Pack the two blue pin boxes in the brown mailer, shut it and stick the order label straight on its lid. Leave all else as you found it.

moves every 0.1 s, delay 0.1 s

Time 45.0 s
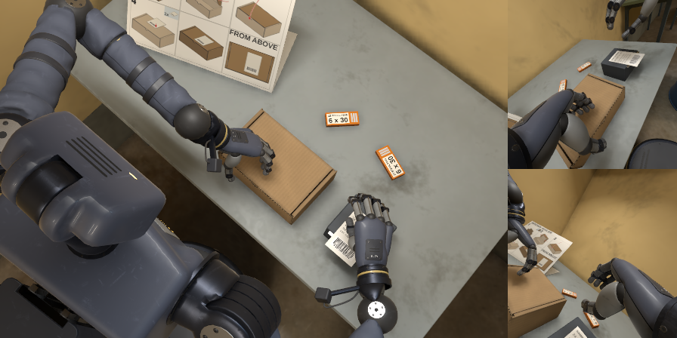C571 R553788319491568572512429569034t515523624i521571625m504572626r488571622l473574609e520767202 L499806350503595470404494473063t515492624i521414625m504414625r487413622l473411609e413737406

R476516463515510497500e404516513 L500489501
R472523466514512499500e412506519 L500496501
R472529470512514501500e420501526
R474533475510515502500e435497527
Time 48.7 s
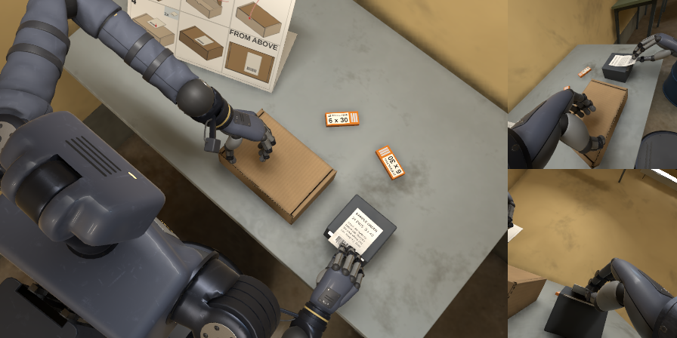C571 R550810306537545581541414529000t515540623i521551625m504551625r488552621l472549610e465780218 L499796357496596474401493486049t515486625i521423625m504422626r487421622l472419609e413721409

R499469499t500507498i499494498m501495498e493490493 L509499535505516497500t500496500i500505500m500505500r500505500l500505500e503479499
R498467499e496489489 L509508536505515495500t500496500i500504500m500505500r500505500l500505500
R497466501501500500500e497490489 L505516534506513493500t500496500i500504500m500505500r500505500l500505500
R497466502t500509497m500496498e495492493 L500519530506512492500t500495500i500504500m500505500r500505500l500505500
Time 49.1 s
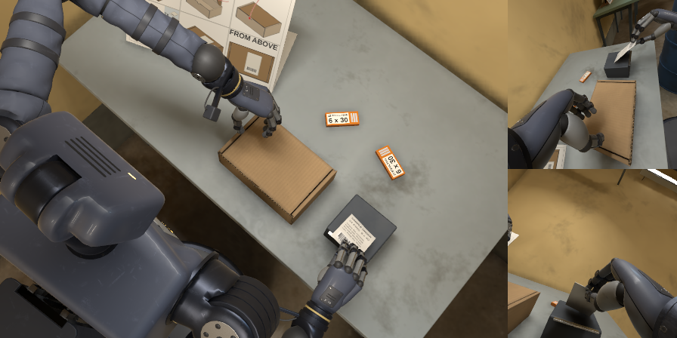C571 R550797305537545581541414530000t515539624i521551625m504550625r487553621l472549610e463776214 L503795372495598481400497509038t515481625i521428625m504428626r487427622l472425609e414711409

R496467502e496492493 L497517522504509493500t500495500i500504500m500505500r500505500l500505500
R496470503 L497513514503505495500t500495500i500504500m500505500r500505500l500505500
R497477503 L498507506t500495500i500504500m500506500r500505500l500505500
R498485501 L500502501501501499500t500495500i500504500m500506500r500505500l500505500
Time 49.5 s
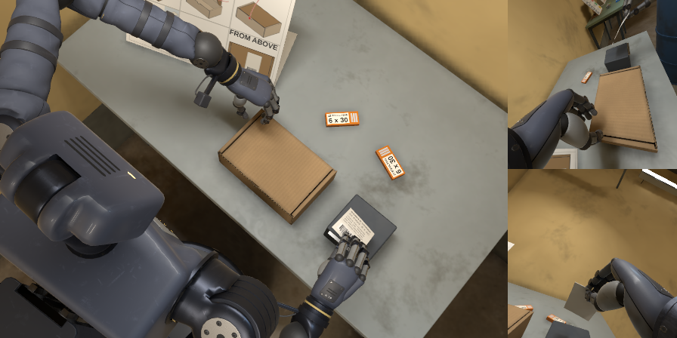C571 R548783306537545581541414529000t515539624i520551625m504550625r487553621l472549610e462772211 L502802382503599488402505521027t515476625i521433625m504434626r488433622l472432609e409718409

R499493500 Lt500495500i500504500m500506500r500506500l500505500
L500500500t500495500i500504500m500506500r500506500l500506500
Lt500495500i500504500m500506500r500506500l500505500
Lt500495500i500505500m500506500r500506500l500506500
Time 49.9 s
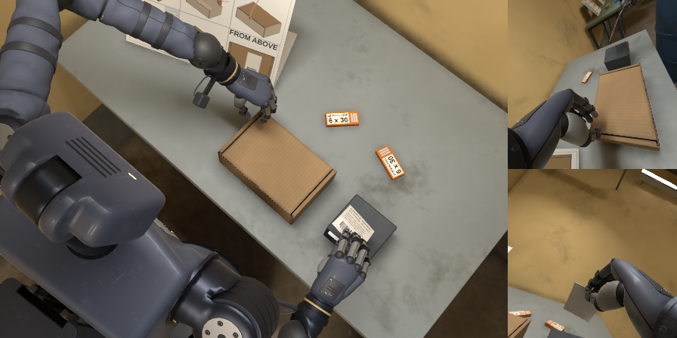C571 R548779307537545581541414529000t515539624i520551625m504550625r487553621l472549610e462771209 L503802383503599488403506522015t515470625i521438625m504442626r487440622l472438609e409719409

Lt500495500i500505500m500506500r500506500l500506500
Lt500494500i500505500r500505500l500505500
R501500504499498500500 Lt500494500i500505500
R502501518497493500500 Lt500494500i500505500
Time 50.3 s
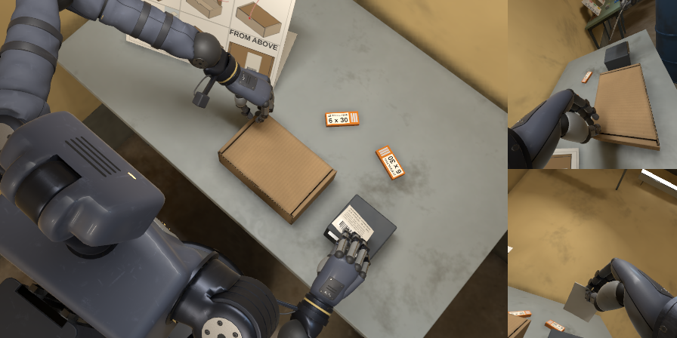C571 R548779307537545581541413529000t515539624i520551625m504550625r487553621l472549610e462771209 L503802383503599488403506522002t515464625i521444625m504449626r487447622l472446609e409719409

R502503532494487501500 Lt500497499i500501499m500501499
R502504540492484501500e583506481 Lt501487495i499507497m500503498
R501503544491484501500t500510497i500493497r500499500e596500488 Lt503475488i499513494m500507496
R499501546491487500500t500512496m501495498 Lt503474487i499515494
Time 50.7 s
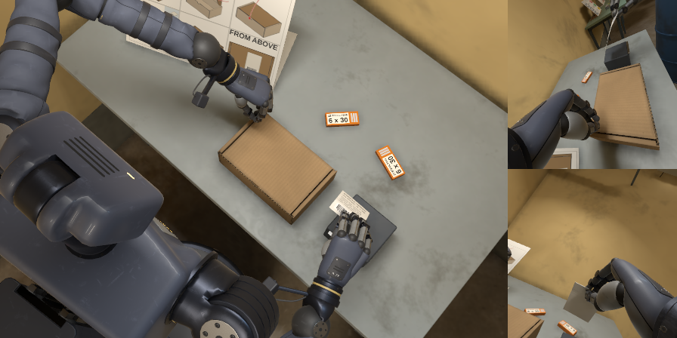C571 R548781319523551583536416542000t515539624i520551625m504550625r487553621l472549610e485774203 L502802383503599489403506522000t515458624i521447625m504450625r487449622l472447609e409719409

R495500545490490500500t500513495i500491496m501495497 Lt502484493i499510496m501504498
R492500543490493499500i499492496r500499500 Lt501495498i498506498m501500500
R490500539490497498500t500514495i499491496m500493496e580483532 Lt500502501i498502500m500499501
R487500534491502497500e554495538 Lt500502500
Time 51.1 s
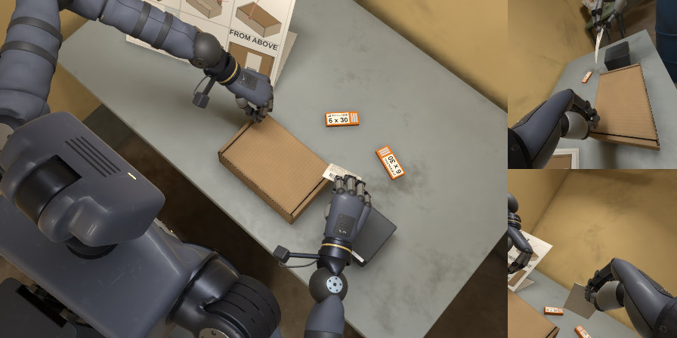C571 R546781338511562578528423558000t515540624i521551625m505550626r487552621l472549610e528768207 L503802383503599489403506522000t515454623i522447626m504452624r487449622l472447609e409719409

R484500530492505497500e531508539 Li500502499m500499500
R481500525494508497500
R478501520497509497500
R476502515499510497500t500511496i499492497m501494497r500499500
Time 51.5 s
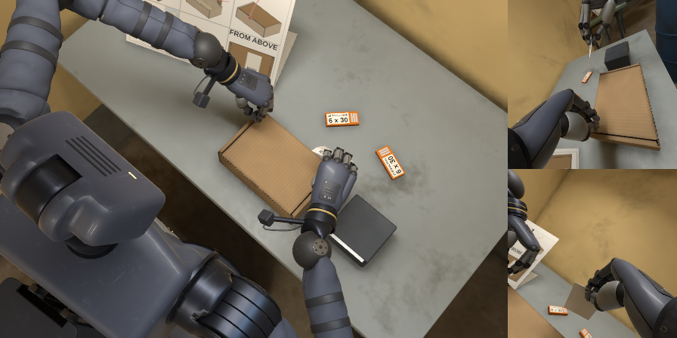C571 R540782350519570569529429564000t515540624i521551625m504550625r487551621l472549610e543771223 L503802383503599489403506522000t515457623i521447626m504451624r487449622l472447609e409719409

R476503511502511497500t500509497i499493497
R476505507505512498500t500508497
R476508503507511498500e443528506 Li500502499
R477510499509509499500m500495498e439520497
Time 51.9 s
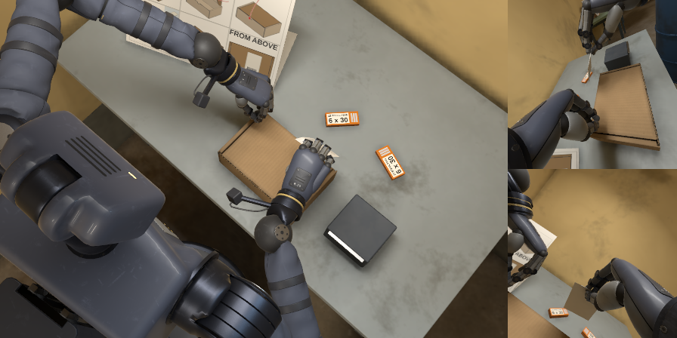C571 R531783355532567567536426557000t515539624i521551625m504550625r487550621l472549610e527786233 L503802383503599488403506522000t515457623i521447625m504451625r487449622l472447609e409719409

R478511497511506500500e445511492 Lt500498500
R480513496512504500500t500510497
R482514496513502501500
R485514495513499501500
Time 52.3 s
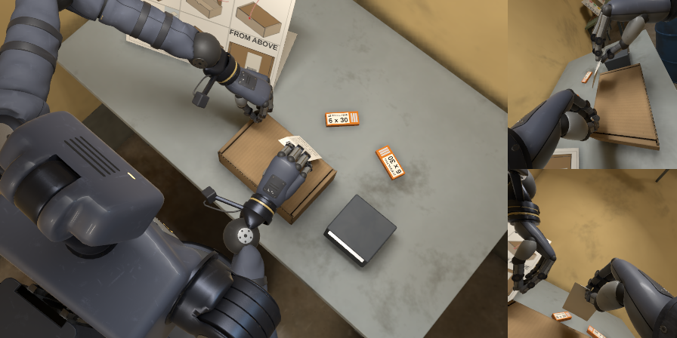C571 R522788355540557572541419541000t515539624i521550624m504549626r487550621l472549610e505792230 L502802383503599488403506522000t515457623i522447625m504451625r487449622l472447609e409719409

R488512496512498501500t500509497
R493508497
R498502499503499500500
hold
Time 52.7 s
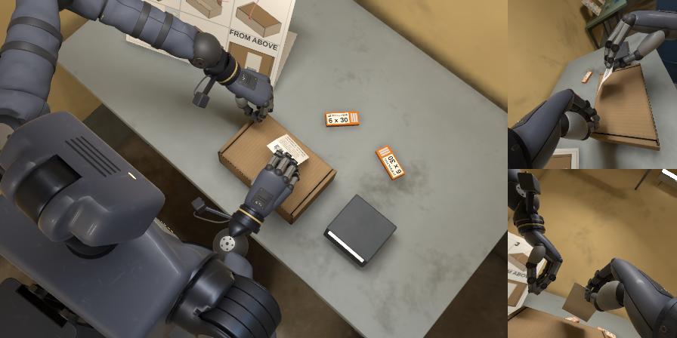C571 R516792353538545580542414529000t515539624i521550624m504549626r487550621l472549610e504791228 L503802383503599488403506522000t515457623i522447625m504450625r487449622l472447609e409719409

R500500500500500500500
R500500500499500500500 L501500499t500498500i499503499
R501502501497498498500 L504501496
R502505502495496495500 L508503492
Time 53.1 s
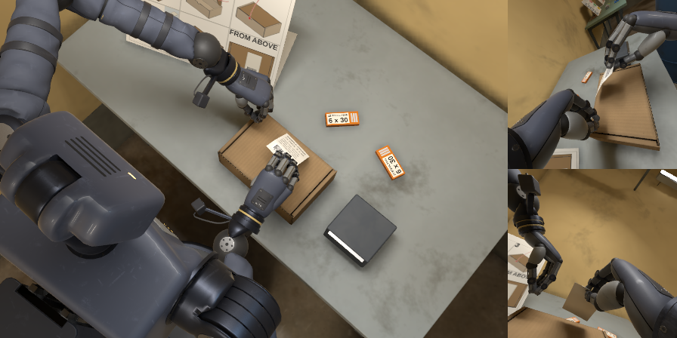C571 R516792353538545581541414529000t515539624i521550624m504549626r487550621l472549610e504791228 L503802383503599488403506522000t515457623i522447625m504450625r487449622l472447609e409719409

R502508503494495493500 L515506486
R502510502494496494500 L520508481t500499499
R501512501496498497500 L524509478e533503494
R498512498499499499500 L525509478e532505493
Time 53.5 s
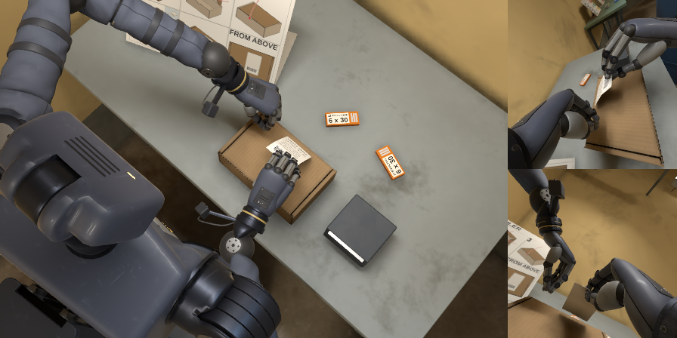C571 R517795354537548579532413538000t515539624i521550624m504549626r487550621l472549610e507791228 L508804377503599488403506522000t515456624i521446625m504450625r487449622l472447609e417720408

R495513495 L525509477500500500500e530508492
R493515492 L523509478
R492515492 L520509481
R492517492 L516511485
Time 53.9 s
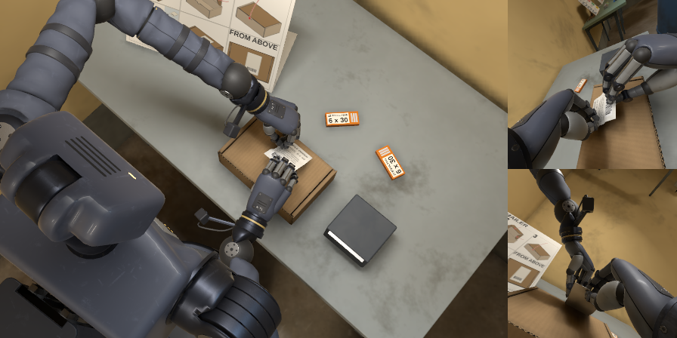C571 R515801353537549579531413539000t515539624i521550624m504549626r487550621l472549610e508790227 L519808368503599488403505522000t515457623i521447625m504450625r487449622l472447609e430723405

R493518493 L510513491
R496518495 L505513496
R497515497 L502511498500500500500
R498511499 L501508498
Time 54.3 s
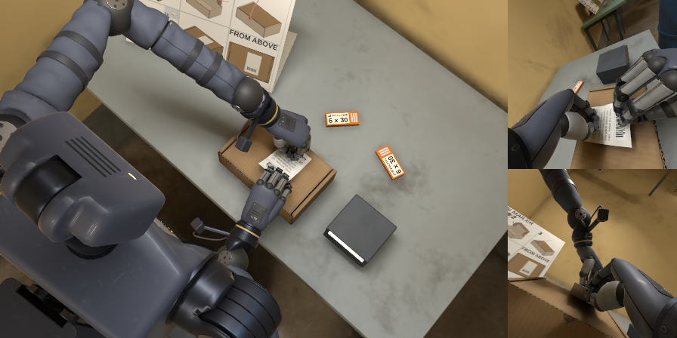C571 R512809350537549579531413539000t515539624i521550624m504549626r487550621l472549610e509790226 L524814363503599488403505522000t515457623i521447625m504450625r487449622l472447609e435728402

Lt501490497i499507498m500501500
R500502500 L499506499500500501500t503476489i499514494m500505498
Lt505464479i498521489m501508496
hold
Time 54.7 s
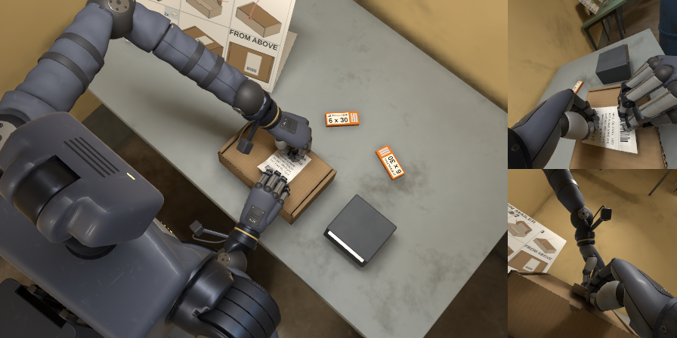C571 R512811349537549579531413539000t515539624i521550624m504549626r487550621l472549610e509790227 L524814363503599489403506522000t515455623i521447625m504453623r488450621l472447609e436729402

Rt500506498i500496499m500496498 L498506500
R501498501t500502499i500499499m500499499 L498508500
Rt500499500i500501500m500501500r500501500l500501500 L498510500
R501498501t500498500i500503500m500503500r500503500l500503500 Lm498506497
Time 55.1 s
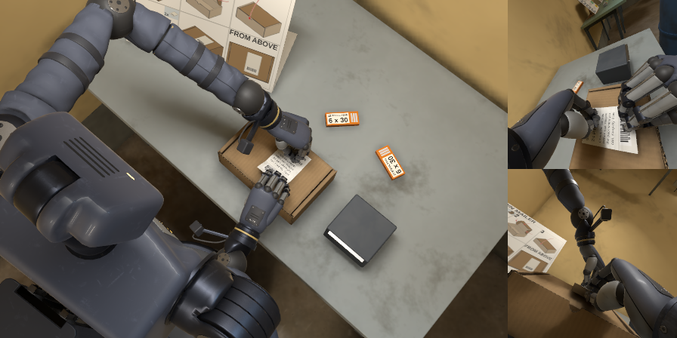C571 R512811349537549579531413539000t515538624i521550625m504549626r487550621l472549610e509790227 L524815363503599489403506522000t517453622i523447625m507454623r488450621l472447609e436729402

Rt500497500i500504500m500504500r500504500l500504500 L498510500i497521490
R501499501t500495500i500505500m500505500r500506500l500505500 Lt503473483i497518491m498505497
R500499500499500500500t500492500i500507501m500510500r500509500l500511500 Lt503482489i498514494m499503499
R501499500497500502500t500492500i500506501l500509500 Lt502490494i500509497m500500501
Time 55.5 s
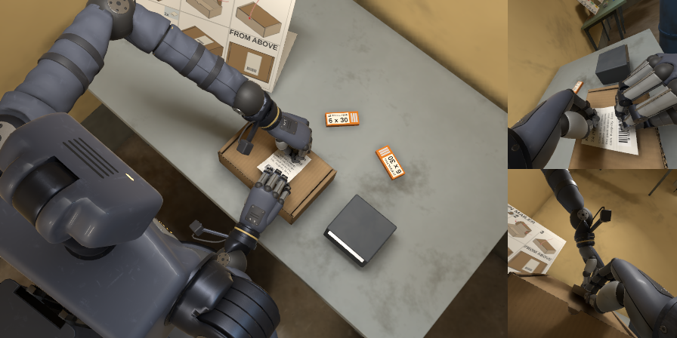C571 R512810349537549579531413539004t515535624i521555624m504554626r488554621l472553609e508790226 L525815362504599489403506522000t514451622i521447625m504454623r488451621l472447609e436730402

R500500500495500504500t500494500i500505501r500505501 Lt501499498i500504499m500498502
R500499499495500505500t500496500l500504500 Lt500505501i500499501m500496503
R499499499495500505500 Lt499504500m499495503
R499499498495500505500t500499500 Li500498501
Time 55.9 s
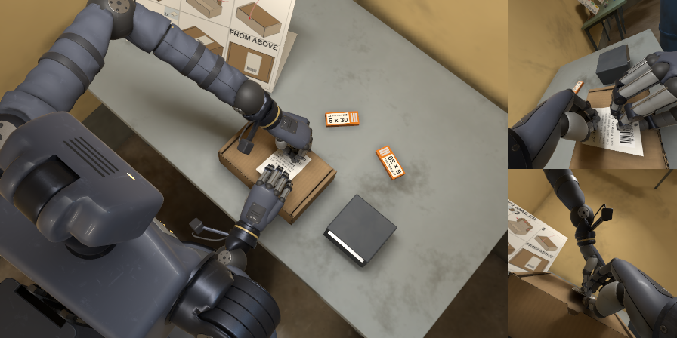C571 R512810349535554576535417544019t515527624i521561626m504562626r487562622l472562609e506789225 L525815363504599489403506522000t515455622i523448625m504454623r488451621l472447609e436730402

R499500498494500505500
R498500498494500505500t501500500
R499499499495500505500t500503500
R501500500495500505500t500505500
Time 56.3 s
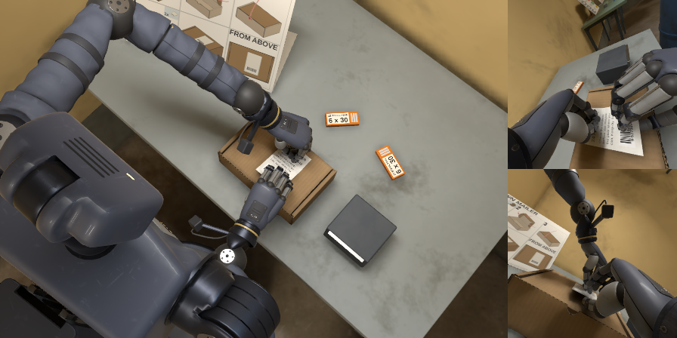C571 R511810348531563572540423550020t515527624i521562626m504562626r487562622l472564609e502789223 L525815363504599489403506522000t515457621i522449626m504454623r488451621l472447609e436730402

R501500500495500505500 Lt499501500
R501500500494500505500
R500500500495500505500
R500501501497500503500 Lm499495503
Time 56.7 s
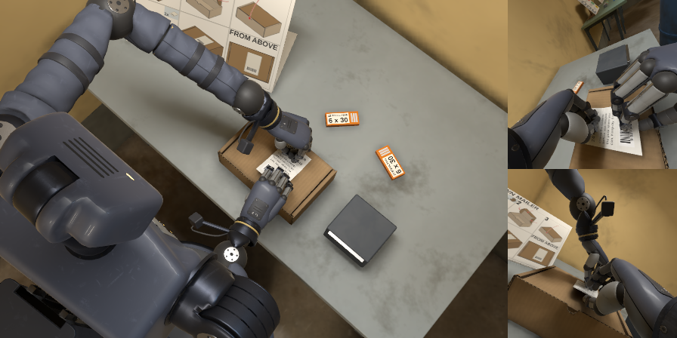C571 R511811348526570567546430555015t515531624i521562626m504562626r487562622l472564609e500789223 L525815363504599489403506522000t515457621i522448626m504454623r488451621l472447609e436730402

R501501501
Lt499501500
hold
hold
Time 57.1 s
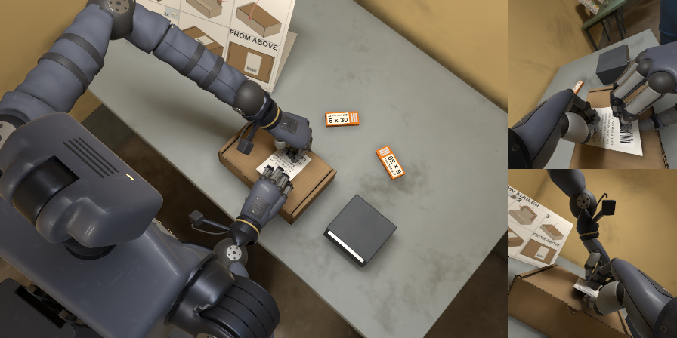C571 R510811348524572565547433557015t515532624i521562626m504562626r487562622l472564609e500789223 L525815363504599489403506522000t515457621i522449626m504454623r488451621l472447609e436730402

hold
R502501501
Li500499500
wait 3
R500501500
R499501499
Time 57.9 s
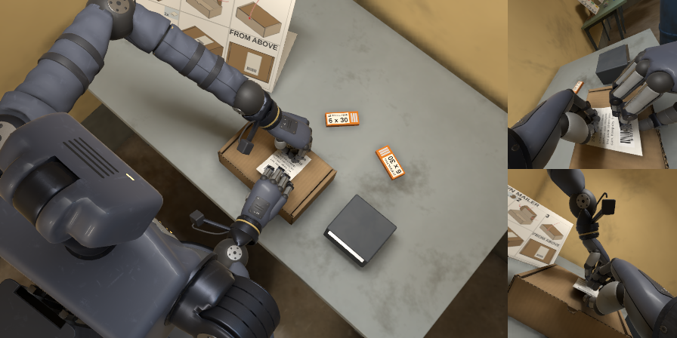C571 R511811348524572565547433557015t515532624i521562626m504562626r487562622l472564609e500789223 L525815363504599489403506522000t515457621i522448625m504454623r488451621l472447609e436730402

R499501499 Lt500501500
R500500499
R500500499
R499501499
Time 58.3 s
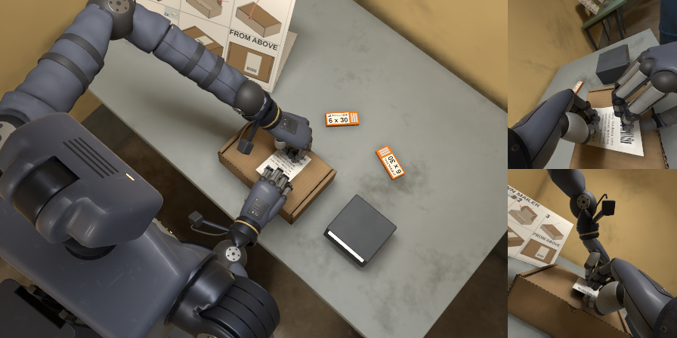C571 R510811347524572565547433557015t515532624i521562626m504562626r487562622l472564609e500789222 L525815363504599489403506522000t515458621i522448625m504454623r488451621l472447609e436730402

hold
R500500500
R500500499 Li499500500
hold
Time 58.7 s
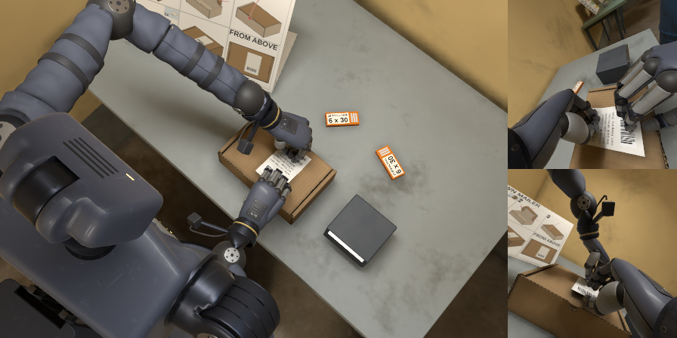C571 R510811347524572565547433557015t515532624i521562626m504562626r487562622l472564609e499788222 L525815363504599489403506522000t515458621i522448625m504454623r488451621l472447609e436730402

hold
Lt499501501
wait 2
R500500500
R498499497 L498508501i500501500
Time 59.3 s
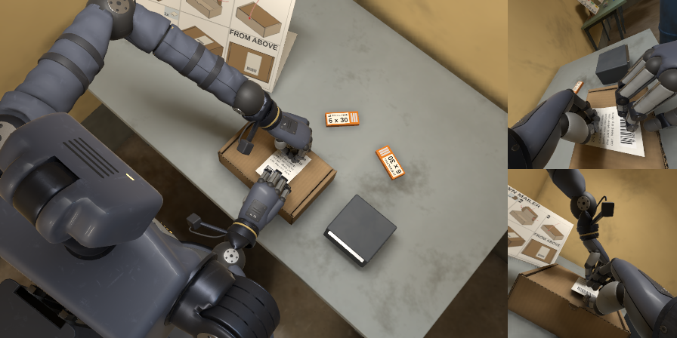C571 R509811346524572565547433557015t515532624i521562626m504562626r487562622l472564609e499788221 L525815362504599489403506522000t515458621i522448625m504454623r488451621l472447609e436730402

R499498493 L498501501
R503495488 L496494498e498492502
R510490481 L486492487r500499500
R516484476 L478495476
